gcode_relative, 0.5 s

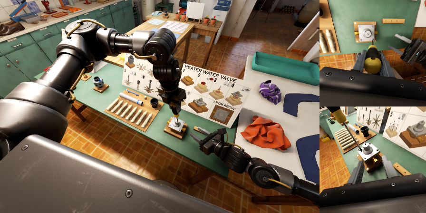R 448 -65 132, 55 72 -43, 79 -61 0, 46. L 468 66 257, 3 -24 -97, -39 -90 21, 33. Base. Camera 121 24 706, 58 20 -79, 32 -95 0

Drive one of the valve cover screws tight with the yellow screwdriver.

T2 G91 G1 X7.3 Y13.4 Z6.4 A11.9 B1.5 C13.1 S0.2
